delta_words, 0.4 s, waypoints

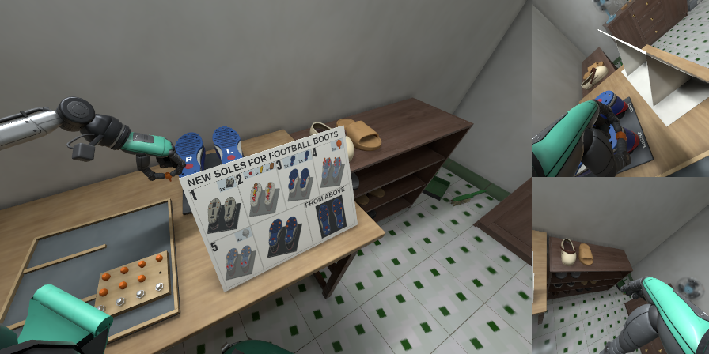R 463 4 208, 0 100 0, 34 0 94, 96, tips 15 -12 123, 21 106 124, 4 106 125, -13 107 122, -28 104 102. L -268 374 385, 0 100 -1, -92 0 -38, 4, tips 18 -33 106, 19 -59 108, 7 -45 63, -10 -43 56, -22 -42 51. Base. Head 20 39. Camera 555, -3 70 71, 100 4 0

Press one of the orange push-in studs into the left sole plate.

R right 0 L right 44 down 4 away 137 ccw 25 close 4t500495497i501507496m500500500r500500500l500500500 B500500500
